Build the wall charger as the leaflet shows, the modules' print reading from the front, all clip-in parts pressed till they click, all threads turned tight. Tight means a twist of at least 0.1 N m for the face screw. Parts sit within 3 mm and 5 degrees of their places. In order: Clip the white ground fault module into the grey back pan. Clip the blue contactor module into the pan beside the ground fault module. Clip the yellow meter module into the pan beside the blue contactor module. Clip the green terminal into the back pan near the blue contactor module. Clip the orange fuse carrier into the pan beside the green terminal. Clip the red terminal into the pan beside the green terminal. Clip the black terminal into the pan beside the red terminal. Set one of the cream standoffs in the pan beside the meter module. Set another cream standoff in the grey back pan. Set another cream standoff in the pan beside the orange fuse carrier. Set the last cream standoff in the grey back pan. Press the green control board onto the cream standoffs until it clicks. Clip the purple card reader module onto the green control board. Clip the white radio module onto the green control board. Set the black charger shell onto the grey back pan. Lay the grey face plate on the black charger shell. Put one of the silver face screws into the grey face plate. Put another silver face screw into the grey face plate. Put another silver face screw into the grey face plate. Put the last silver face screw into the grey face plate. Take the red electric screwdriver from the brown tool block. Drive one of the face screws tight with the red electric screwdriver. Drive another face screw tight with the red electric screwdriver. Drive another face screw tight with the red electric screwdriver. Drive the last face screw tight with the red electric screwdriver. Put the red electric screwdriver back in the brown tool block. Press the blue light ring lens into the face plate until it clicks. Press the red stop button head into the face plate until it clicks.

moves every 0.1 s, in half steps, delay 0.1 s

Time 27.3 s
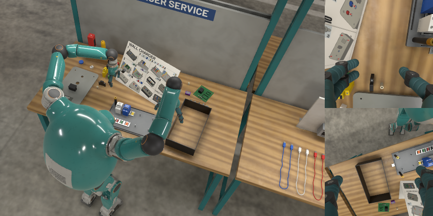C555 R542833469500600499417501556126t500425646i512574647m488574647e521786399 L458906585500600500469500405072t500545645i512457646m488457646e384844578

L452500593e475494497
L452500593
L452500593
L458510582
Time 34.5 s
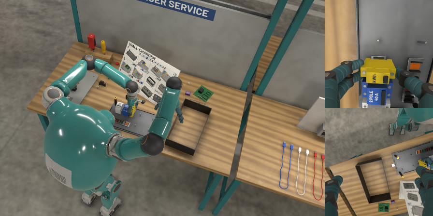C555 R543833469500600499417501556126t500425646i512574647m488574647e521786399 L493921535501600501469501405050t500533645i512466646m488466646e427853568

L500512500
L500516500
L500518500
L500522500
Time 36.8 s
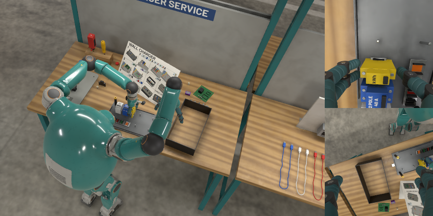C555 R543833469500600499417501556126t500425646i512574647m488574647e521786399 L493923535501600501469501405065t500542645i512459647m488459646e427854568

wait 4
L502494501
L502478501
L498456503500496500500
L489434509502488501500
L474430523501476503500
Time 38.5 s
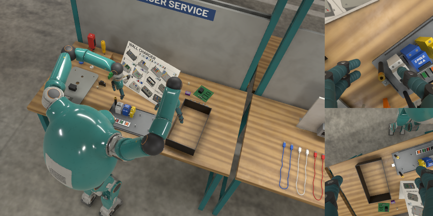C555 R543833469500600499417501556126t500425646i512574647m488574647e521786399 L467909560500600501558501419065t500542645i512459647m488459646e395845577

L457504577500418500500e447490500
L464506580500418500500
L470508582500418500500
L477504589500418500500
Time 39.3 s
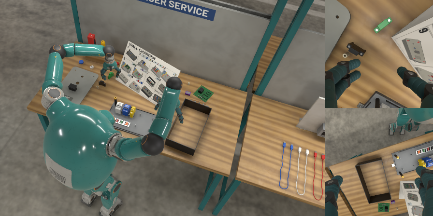C555 R543833469500600499417501556126t500425646i512574647m488574647e521786399 L452911597500600499595501531065t500542645i512459647m488459646e381845577

L486514583502450501500
L488518562503464499500
L494522533501482498500
L498522510500494500500
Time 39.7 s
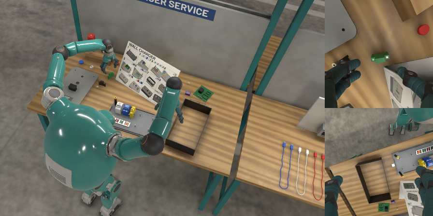C555 R543833469500600499417501556126t500425646i512574647m488574647e521786399 L448914615499600499576501565065t500542645i512459647m488459646e385848578

hold
L501502498
hold
hold
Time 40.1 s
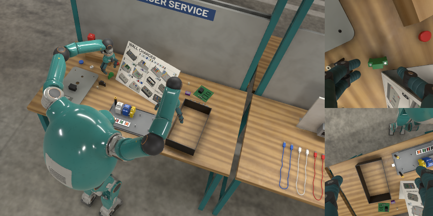C555 R543833469500600499417501556126t500425646i512574647m488574647e521786399 L448917616499600499574501568065t500542645i512459647m488459646e385849578

L499516497501500498500t500497500i500502500m500502500
L499532497t500488498i500509499m500509499
L498546499t500495500i500504500m500504500
L498550499501502498500t500486498i500512499m500512499
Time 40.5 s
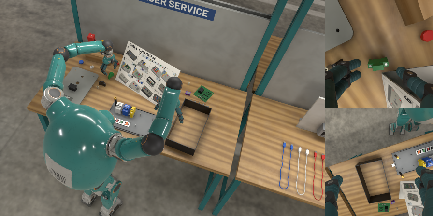C555 R543833469500600499417501556126t500425646i512574647m488574647e521786399 L448920616500600500574500568060t500538645i512462646m488462646e385851578

L500542500t500505501i500497501m500497501
L500528500
L500514500t500510501
Lt500504500i500497500
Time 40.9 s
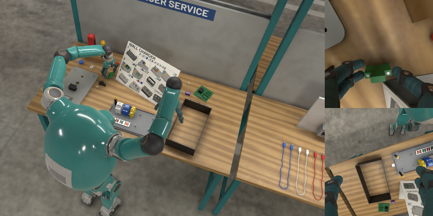C555 R543833469500600499417501556126t500425646i512574647m488574647e521786399 L448929616501600500574499567053t500535645i512465647m488465647e385855578

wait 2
Lt500496500i500505500m500504500
Lt500488500i500512500m500512500
Lt500488500i500512500m500512500
Lt500488500i500513500m500513500
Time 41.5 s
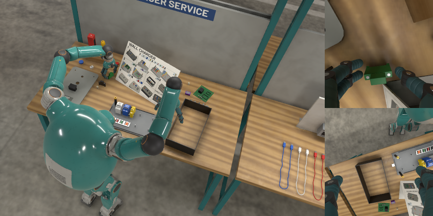C555 R543833469500600499417501556126t500425646i512574647m488574647e521786399 L448930616501600500574499567053t500536645i512466647m488466647e385855578

Lt500499500i500502500m500501500
Lt500483494i500511496m500515495
Lt500466484i500522490m500528489
Lt500456475i500531485m500538483
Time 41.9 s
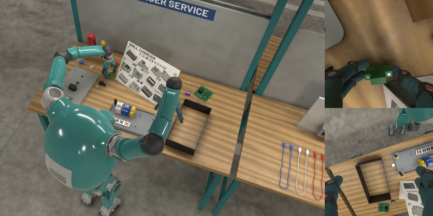C555 R543833469500600499417501556126t500425646i512574647m488574647e521786399 L448930616501600500574499567039t500529646i512476646m488470647e385855578

Lt500462478i500523489m500541482
Lt500465481i500513495m500550479
L500498500t500470484i500503500
L500482500i500500502m500556476
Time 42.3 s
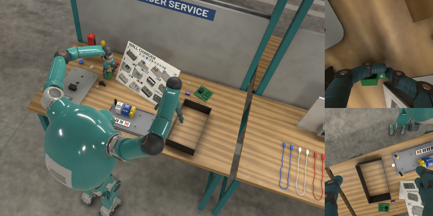C555 R543833469500600499417501556126t500425646i512574647m488574647e521786399 L448930616501600500574499567017t500517640i512505634m488460647e385855578

L500458500
L499428497500496500500e496458499
L502408494499494502500t500471485m500554478e494448498
L508404474499494502500
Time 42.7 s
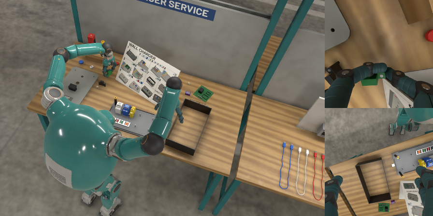C555 R543833469500600499417501556126t500425646i512574647m488574647e521786399 L448921615501600500574499568017t500517641i512505635m488460648e384850578

L513420450499494502500
L520436429500494500500
L524464409500492500500
L528486400499490502500
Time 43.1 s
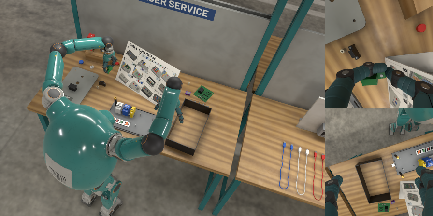C555 R543833469500600499417501556126t500425646i512574647m488574647e521786399 L451903606500600501570499571017t500517642i512505636m488460648e382841577

L530496397499490502500
L528502396497490501500
L528500396498490499500
L528500396500490500500
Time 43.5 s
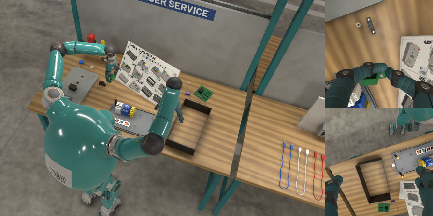C555 R543833469500600499417501556126t500425646i512574647m488574647e521786399 L457901583500600501565500576017t500517642i512505636m488460648e383839577

L530500397499490502500e542492500
L529500398497490501500e548492497
L529500398498490499500e552494495
L527502397497492501500t500472485m500554477
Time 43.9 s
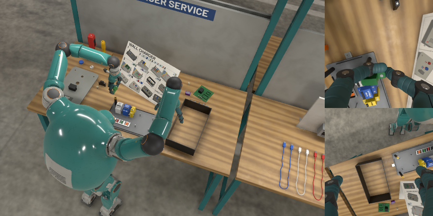C555 R543833469500600499417501556126t500425646i512574647m488574647e521786399 L464901560500600501559500581017t500517642i512505636m488460648e392838577

L527502397497492501500
L528504396500490500500
L529512398500492500500
L525536411497492501500
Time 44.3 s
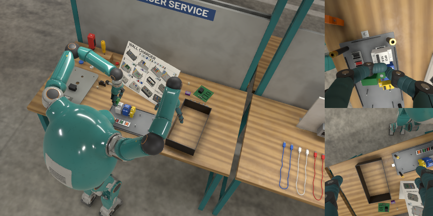C555 R543833469500600499417501556126t500425646i512574647m488574647e521786399 L471902538500600501553500585017t500517642i512505636m488460647e407837575

L520560429497492501500
L512572455
L506572477498496499500
L501556491
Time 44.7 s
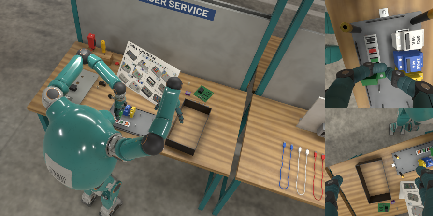C555 R543833469500600499417501556126t500425646i512574647m488574647e521786399 L475913522499600500549500587017t500517642i512505636m488460647e421844571

L501536498t500473486
L500516500
hold
L499500502t500471486i500502499m500555476
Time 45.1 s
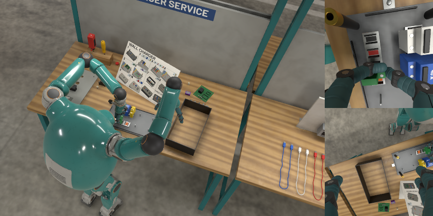C555 R543833469500600499417501556126t500425646i512574647m488574647e521786399 L476922521499600500548501588018t500517642i512505636m488461647e422850570

hold
hold
L501504503501498498500
L502506504t500470484i500502499m500556475
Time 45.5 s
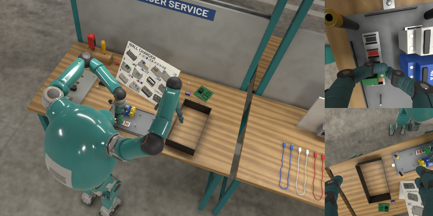C555 R543833469500600499417501556126t500425646i512574647m488574647e521786399 L476922521500600500548501588017t500517643i512506635m488461648e422850570

L502508504501498498500
L502510504t500469483i500501500m500557474
L501510503
L499510502
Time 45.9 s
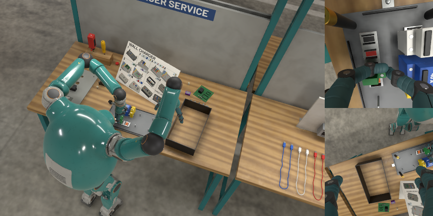C555 R543833469500600499417501556126t500425646i512574647m488574647e521786399 L476924522501600501547499588017t500517643i512507635m488461648e421851571

L500510500
L500510500
L500514500e502502501
L500518500e503504499
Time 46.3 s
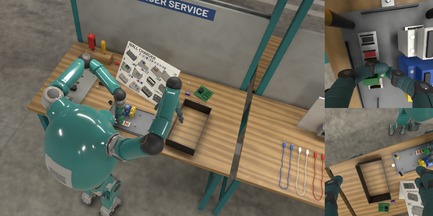C555 R543833469500600499417501556126t500425646i512574647m488574647e521786399 L476925522501600500547499588017t500518643i512507635m488461647e421852571

L500520500e503508499
L498524499t500464477m500551482
L497528501
R502500501 L502500501500500500500
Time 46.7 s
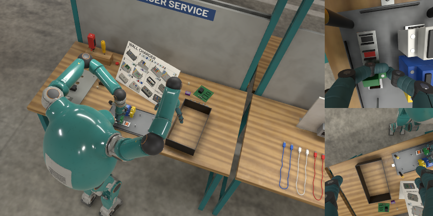C555 R542833469500600499417501556126t500425646i512574647m488574647e521786399 L476926522501600499547500588016t500517643i512507635m488461647e421852571

L501490503
Lt500468479m500555479
L497500501502500501500
hold
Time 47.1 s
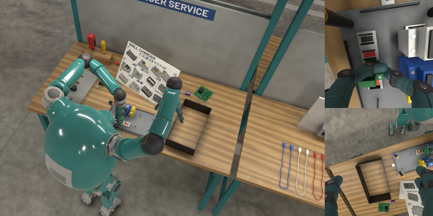C555 R543833469500600499417501556126t500425646i512574647m488574647e521786399 L476926522502600499547500588015t500514642i512506636m488457648e421852571

hold
L498498499
L498492499
L498484499
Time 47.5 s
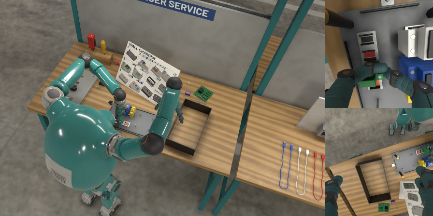C555 R543833469500600499417501556126t500425646i512574647m488574647e521786399 L476926522501600500547499588015t500514642i512506636m488458648e421852571

L500484500
L500488500
L500492500t500470481i500502499m500557479
hold
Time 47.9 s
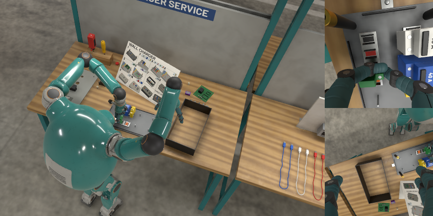C555 R543833469500600499417501556126t500425646i512574647m488574647e521786399 L476923522501600500547499588015t500514642i512506636m488458648e421850571

hold
hold
L500504500
L501508503498500499500
L501510503498502496500
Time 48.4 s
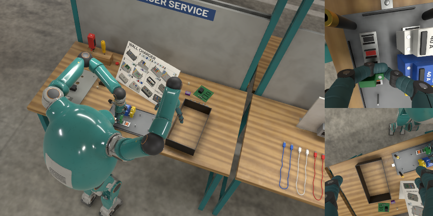C555 R543833469500600499417501556126t500425646i512574647m488574647e521786399 L476922522501600500547499588015t500514642i512506636m488458648e421850571

L498510503498502496500
L499510502497502498500
L500510500
L500510500
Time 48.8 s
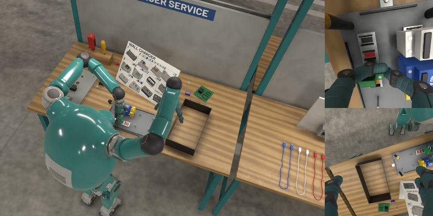C555 R543833469500600499417501556126t500425646i512574647m488574647e521786399 L476925522503600498548500588015t500514642i512506636m488458648e419852572

L500510500
L500510500
L500512500
L499516502
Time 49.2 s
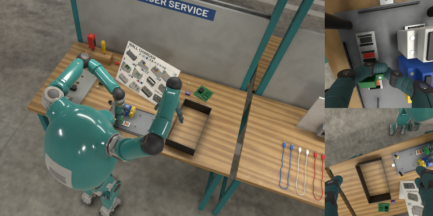C555 R543833469500600499417501556126t500425646i512574647m488574647e521786399 L476926522504600498548500587015t500514642i512506636m488458648e419853572

L497520501
L497522501t500469480m500556480
L497526501
L497526505
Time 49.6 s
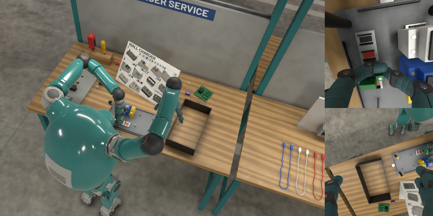C555 R543833469500600499417501556126t500425646i512574647m488574647e521786399 L476927522504600498549500587015t500514641i512506636m488457648e419854571

L497524508
L497524508
hold
hold
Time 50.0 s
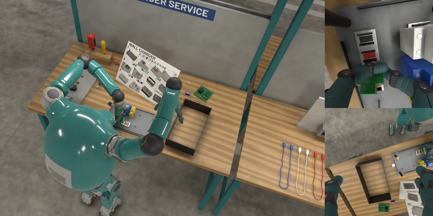C555 R542833468500600499417501556126t500425646i512574647m488574647e521786399 L476928521506600500548497587014t500513641i512507635m488457648e420854571

R502500504 L501500503500500500500
hold
hold
hold
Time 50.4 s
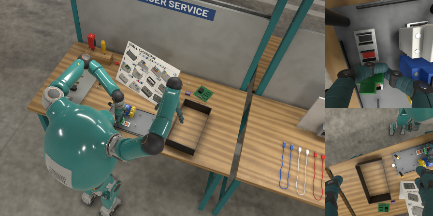C555 R543834469500600499417501556126t500425646i512574647m488574647e521786399 L477928522507600501548496588014t500513641i512506635m488457649e420854571

hold
hold
L501506503
L501510503
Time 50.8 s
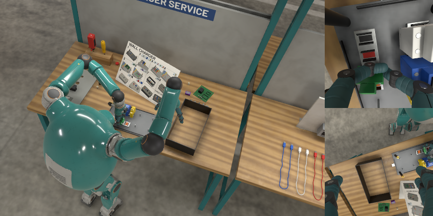C555 R543833469500600499417501556126t500425646i512574647m488574647e521786399 L477928522506600500548497587014t500513641i512506635m488457649e420854571

L499514502
L498516503
L498520503
L498526503
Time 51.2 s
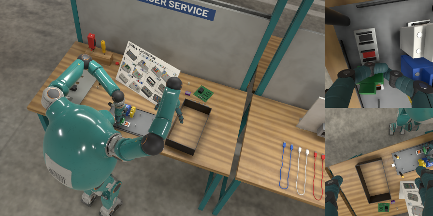C555 R543833469500600499417501556126t500425646i512574647m488574647e521786399 L477928521507600500548497587014t500513641i512506635m488457648e420854571

L498530503
L498534503
L498538503
L501500503499500502500
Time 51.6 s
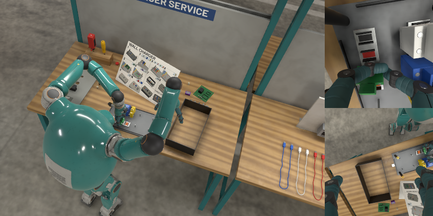C555 R542833469500600499417501556126t500425646i512574647m488574647e521786399 L477929521508600501549496587014t500513641i512507635m488457648e420855571

L503502502500500500500
R502498501
hold
hold
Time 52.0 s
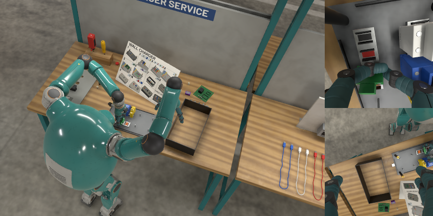C555 R543833469500600499417501556126t500425646i512574647m488574647e521786399 L477928521508600501549495587014t500512640i512506635m488456649e420855571

hold
L502508501
L501512503
L501516503
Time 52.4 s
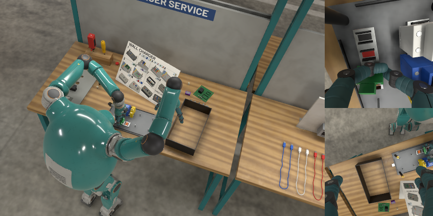C555 R543833469500600499417501556126t500425646i512574647m488574647e521786399 L477928521508600501549495587014t500512640i512506635m488456649e420855571

L501520503
L501524503
L501528503
L501532503
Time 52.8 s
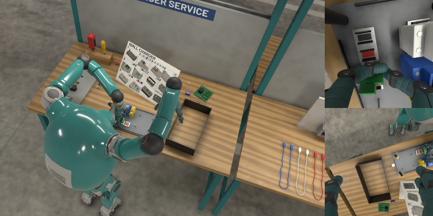C555 R543833469500600499417501556126t500425646i512574647m488574647e521786399 L477929521509600501549495587014t500512640i512506635m488456648e419855571

L501536503
L501540503
L501544503
L501548503
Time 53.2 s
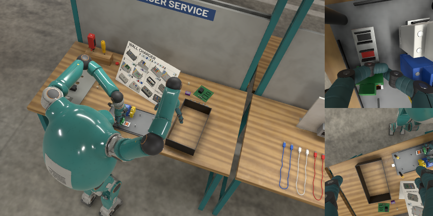C555 R542834469500600499417501556126t500425646i512574647m488574647e521786399 L477929521510600502549494587014t500512640i512507635m488456648e419855571

R505502503 L503502502499500502500
hold
L504498505499500502500
hold
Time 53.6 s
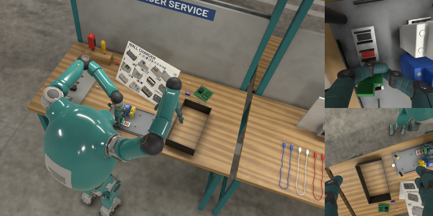C555 R543834469500600499417501556126t500425646i512574647m488574647e521786399 L477929521510599502549493587014t500512640i512507634m488456648e420856571

hold
L494504491t500483492i500501500m500535494
L491502482t500498499i500501500m500504500
L493502485t500501500i500499500m500499500
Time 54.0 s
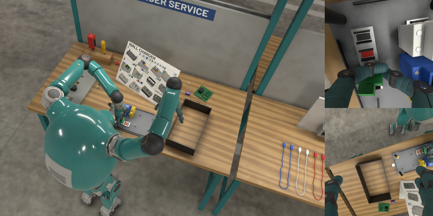C555 R543833469500600499417501556126t500425646i512574647m488574647e521786399 L477929521510599503549493587014t500512640i512507635m488456649e420856571

L495500489t500501499i500497500m500497500
L496488492t500501499i500495500m500495500
L496470492t500510501i500486505m500489500
L497446493t500517503i500472509m500486498
